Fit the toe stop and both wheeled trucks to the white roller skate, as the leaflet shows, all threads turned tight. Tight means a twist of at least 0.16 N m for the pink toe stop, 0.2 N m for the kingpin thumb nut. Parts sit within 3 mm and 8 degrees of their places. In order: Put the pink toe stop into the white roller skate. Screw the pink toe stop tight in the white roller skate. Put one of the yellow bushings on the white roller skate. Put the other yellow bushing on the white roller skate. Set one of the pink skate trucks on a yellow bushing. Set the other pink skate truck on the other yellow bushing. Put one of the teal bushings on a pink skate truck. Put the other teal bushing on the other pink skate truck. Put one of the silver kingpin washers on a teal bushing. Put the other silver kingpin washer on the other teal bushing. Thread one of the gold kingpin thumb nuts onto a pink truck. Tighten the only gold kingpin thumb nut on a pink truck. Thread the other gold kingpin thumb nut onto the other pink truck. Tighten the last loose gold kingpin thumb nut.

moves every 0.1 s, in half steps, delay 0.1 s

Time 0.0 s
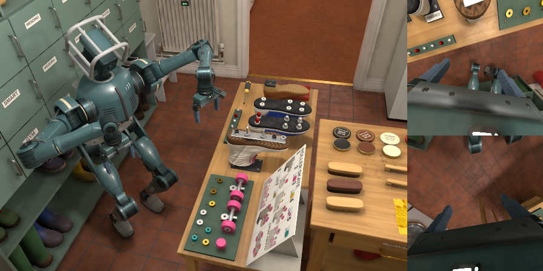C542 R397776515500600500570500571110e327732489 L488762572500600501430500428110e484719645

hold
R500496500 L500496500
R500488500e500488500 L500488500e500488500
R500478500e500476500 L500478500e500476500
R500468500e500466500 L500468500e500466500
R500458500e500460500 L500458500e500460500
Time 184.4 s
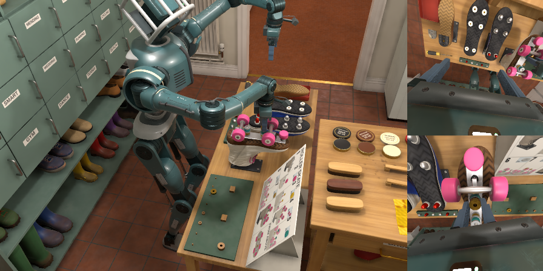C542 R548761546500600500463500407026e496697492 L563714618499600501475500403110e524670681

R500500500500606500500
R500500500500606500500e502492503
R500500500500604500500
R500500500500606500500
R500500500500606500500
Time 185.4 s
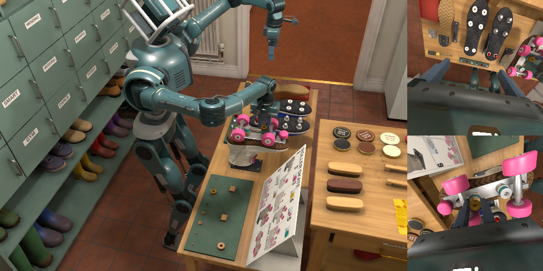C542 R548761546500600500408500538026e496694493 L563714618499600501475500403110e524671680

hold
hold
R500500500500484500510
R500500500500464500507
R500500500500434500500
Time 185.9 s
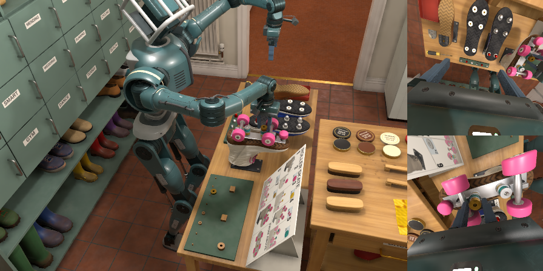C542 R548761546500600500402500521033e496695493 L563714618499600501475500403110e524670680

R500500500500408500500
R500500500500398500500
R500502500500396500500
R500502500500394500500
R500500500500394500500
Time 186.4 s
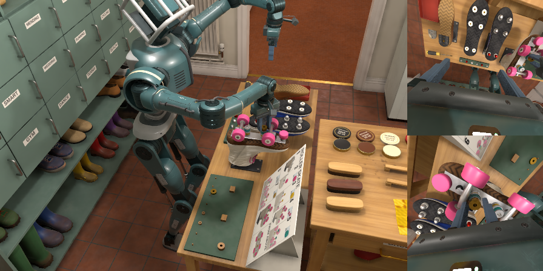C542 R548761546500600500422500438033e496696492 L563714618499600501475500403110e524670680

R500498500500396500500
R500500500500396500500
R500500500500394500500e500498500
R500500500500394500500
R501500502500396500500
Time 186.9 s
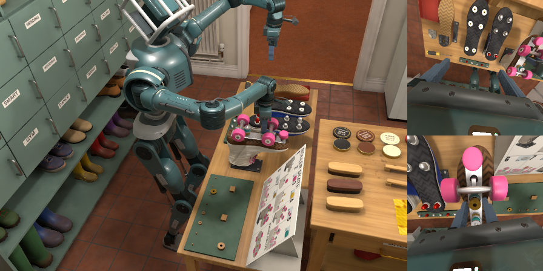C542 R548761545500600500520500402033e496697492 L563714618499600501475500403110e524670680

R500502500500394500500
R500500500500394500500
R500500500500396500500
R500500500500396500500
R500500500500394500500
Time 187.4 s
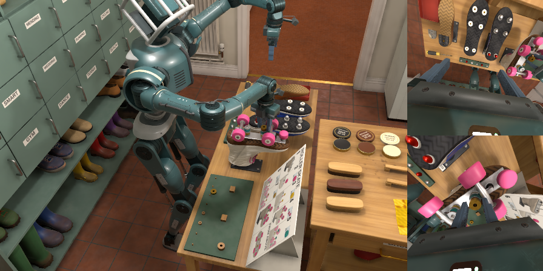C542 R548761546500600500589500455033e496699492 L563714618499600501475500403110e524670681

R500500500500394500500
R500500500500396500500e501496502
R500500500500396500500
R500498500500394500500
R500500500500394500500
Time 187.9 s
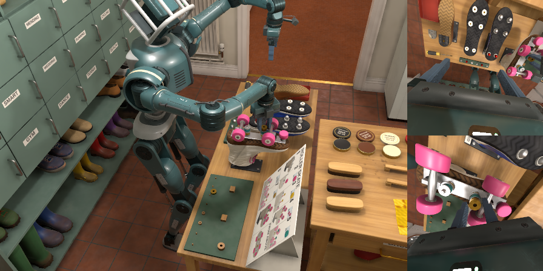C542 R548761546500600500586500552033e496699492 L563714618499600501475500403110e524670681

R500500500500396500500
R500500500500396500500
R500500500500394500500
R500500500500394500500
R500500500500400500488
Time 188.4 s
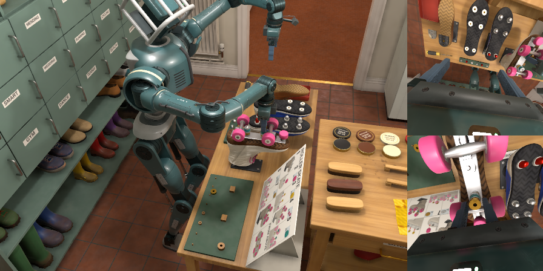C542 R548761546500600500493500600031e496700492 L563714618499600501475500403110e524670681

R500500500500426500500
R500500500500456500500
R500500500500492500500
R500500500500526500500e502490503
R500500500500564500495
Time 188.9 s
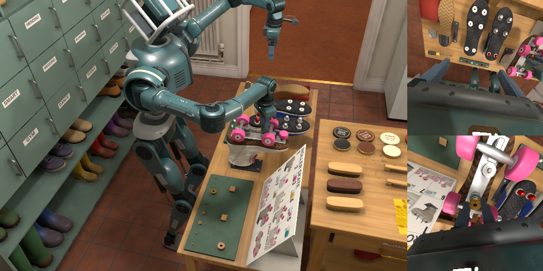C542 R548761546500600500481500598024e496699492 L563714618499600501475500403110e524670681

R500500500500592500500
R500500500500602500500
R500500500500604500500
R500500500500606500500
R500500500500606500500
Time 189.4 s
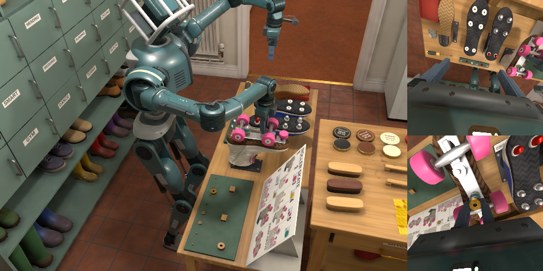C542 R548761546500600500571500570024e496699492 L563714618499600501475500403110e524670681

R500500500500606500500
R500500500500606500500
R500502500500606500500
R500502500500604500500e502494503
R500502500500604500500
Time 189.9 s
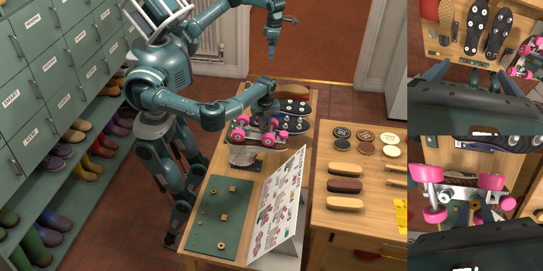C542 R548761546500600500599500488024e496699492 L563714618499600501475500403110e524670681

R500502500500606500500
R500502500500606500500
R500502500500604500500
R500502500500604500500
R500502500500606500500e501494502
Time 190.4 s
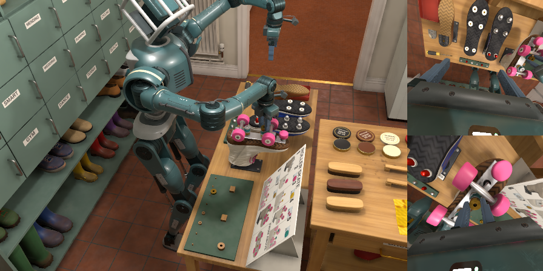C542 R548761546500600500534500406024e496698492 L563714618499600501475500403110e524670680

R500502500500606500500
R500502500500606500500
R500502500500606500500
R500502500500606500500
R500502500500604500500e501494502
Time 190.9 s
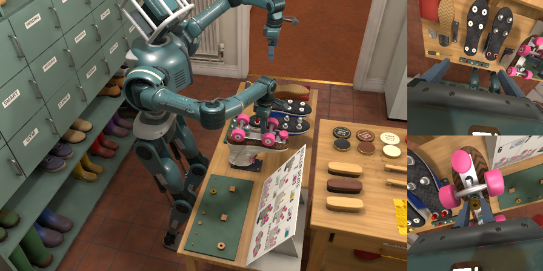C542 R548761546500600500439500421024e496697492 L563714618499600501475501403110e524670681

R500502500500604500500
R500502500500606500500
R500502500500606500500
R500502500500604500500
R500502500500600500500e498488501
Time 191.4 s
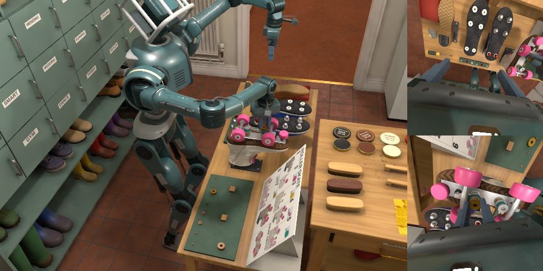C542 R548761546500600500400500508024e496696492 L563714618499600501475501403110e524670681

R500502500500576500500
R500502500500548500500
R500502500500524500500
hold
hold
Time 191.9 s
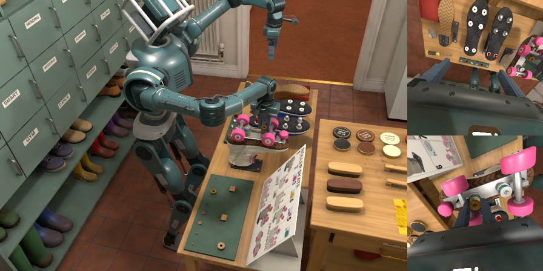C542 R548761546500600500408500540024e496694493 L563714618499600501475500403110e524670680

R500502500500484500510
R500502500500464500509
R500500500500434500500
R500498500500408500500
R500498500500396500500
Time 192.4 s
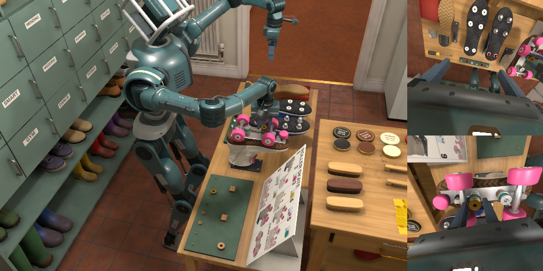C542 R548761546500600500401500483033e496695493 L563714618499600501475500403110e524670680

R500500500500396500500
R500502500500396500500
R500500500500394500500
R500500500500394500500
R500500500500394500500
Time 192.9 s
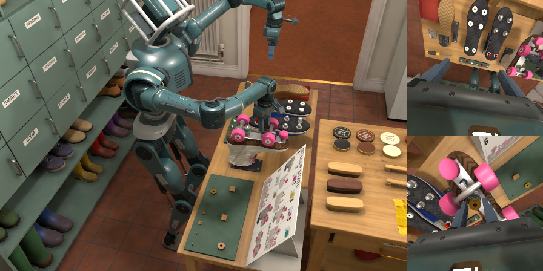C542 R548761546500600500452500412033e496697492 L563714618499600501475500403110e524670680

R500500500500396500500
R500500500502396499500e498496497
R500500500502394499500
R500500500500394500500
R500502500498396501500
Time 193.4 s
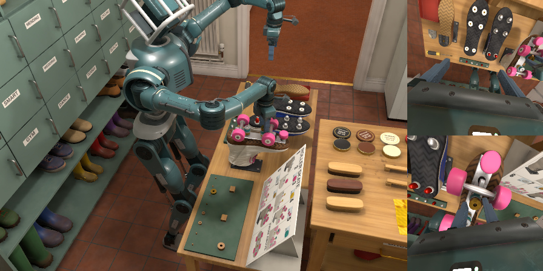C542 R548761545500600500557500418033e496698492 L563714618499600501475501403110e524670681

R501500502500394500500
R501500502500394500500
R500500500500396500500
R500500500500396500500
R499500498500396500500
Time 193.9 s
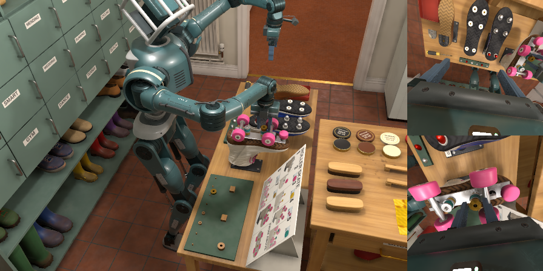C542 R548761546500600500600500503033e496699492 L563714618499600501475500403110e524670681

R500500500500394500500
R500500500500394500500
R500500500500394500500e501496502
R500500500500394500500
R500500500500396500500
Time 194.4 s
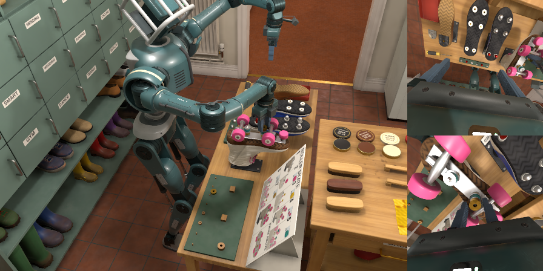C542 R548761546500600500559500581033e496699492 L563714618499600501475500403110e524670680

R500500500500396500500
R500500500500396500500
R500500500500400500488
R500500500500424500500
R500500500500454500500
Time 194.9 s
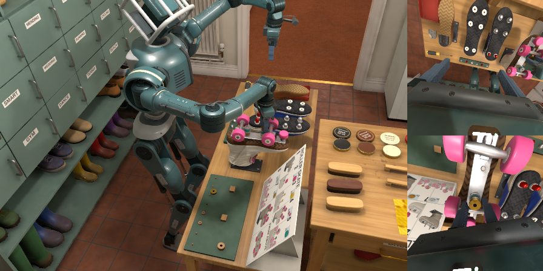C542 R548761546500600500473500596026e496700492 L563714618499600501475500403110e524670680

R500500500500492500500
R500500500500528500500
R500500500500564500496
R500500500500592500500e501494502
R500500500500604500500
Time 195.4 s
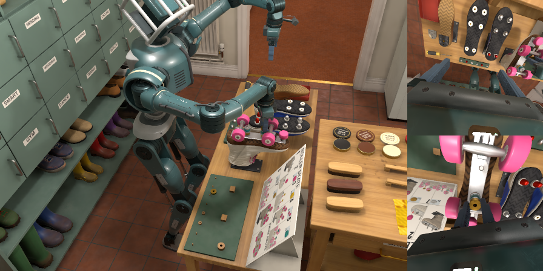C542 R548761546500600500519500598024e496700492 L563714618499600501475500403110e524670680

R500500500500604500500
R500500500500604500500
R500500500500606500500
R500500500500606500500
R500500500500604500500e502494503
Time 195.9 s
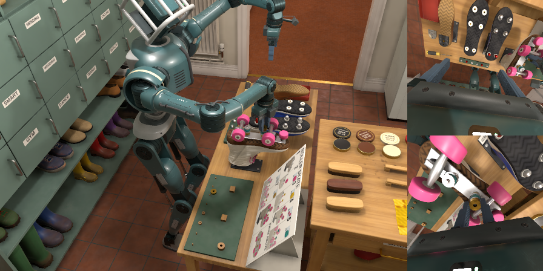C542 R548761546500600500593500537024e496700492 L563714618499600501475500403110e524670681

R500500500500606500500
R500500500500606500500
R500500500500604500500
R500500500500606500500
R500500500500606500500e501494502
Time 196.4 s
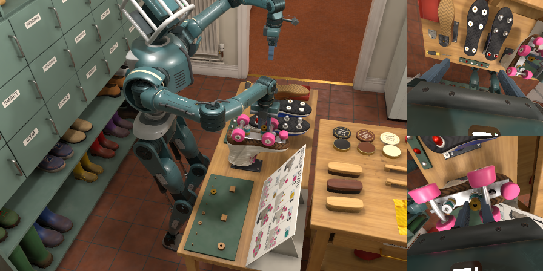C542 R548761546500600500586500450024e496699492 L563714618499600501475500403110e524670681

R500500500502604499500
R500500500502606499500
R500500500500606500500
R500500500500606500500
R500500500500604500500e502494503
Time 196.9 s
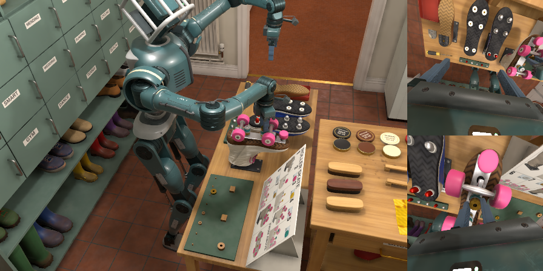C542 R548761546500600500504500400024e496698492 L563714618499600501475501403110e524670681

R500500500500604500500
R500500500500606500500
R500500500500606500500
R500500500500606500500e501494502
R500500500500604500500
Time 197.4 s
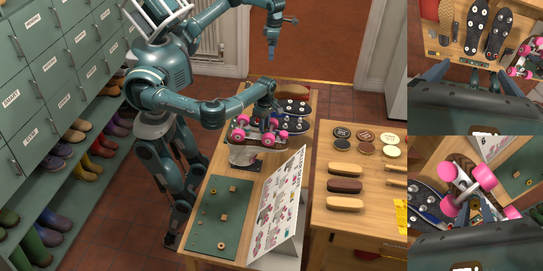C542 R548761546500600500418500443024e496697492 L563714618499600501475500403110e524670681

R500500500500604500500
R500500500500606500500
R500500500500600500500e497490500
R500500500500576500500
R500500500500548500500
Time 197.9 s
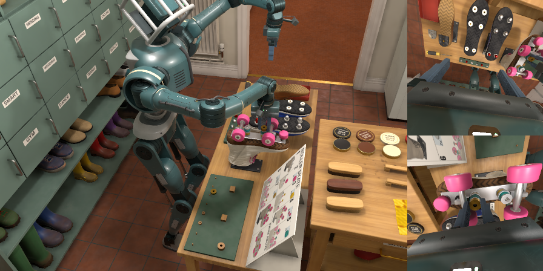C542 R548761546500600500406500533024e496695493 L563714618499600501475500403110e524671680

R500500500500524500500
hold
hold
R500500500500484500510
R500500500500464500509
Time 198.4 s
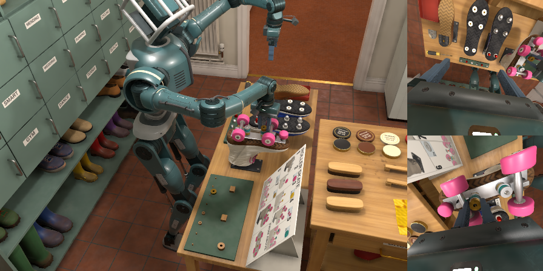C542 R548761546500600500405500531030e496695493 L563714618499600501475500403110e524670680

R500500500500436500500
R500500500500412500500
R500500500500402500500
R500500500500400500500
R500500500500400500500
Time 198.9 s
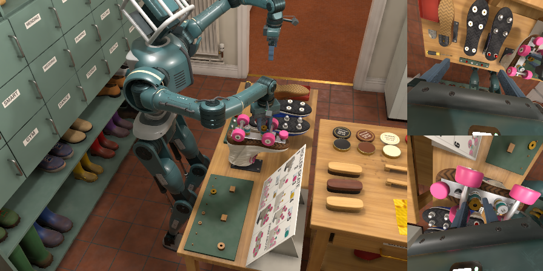C542 R548761546500600500414500449033e496697492 L563714618499600501475500403110e524670680

R500500500500398500500
R500500500500398500500
R500500500500400500500
R500500500500400500500e500498500
R500500500500400500500
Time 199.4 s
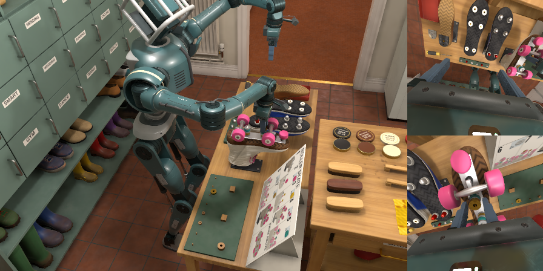C542 R548761545500600500483500401033e496698492 L563714618499600501475500403110e524670680

R500500500500400500500
R498500501500400500500
R500500500500400500500
R500500500500398500500
R500500500500400500500
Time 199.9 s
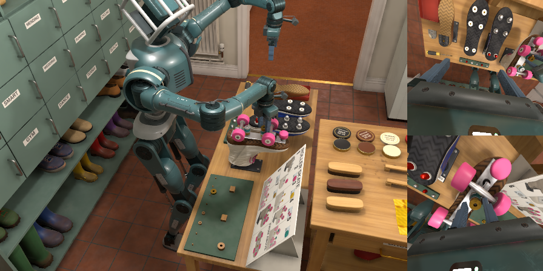C542 R548761546500600500577500437033e496699492 L563714618499600501475500403110e524670681

R500500500500400500500
R500500500500400500500
R500500500500400500500e501496502
R500500500500400500500
R501500502500398500500
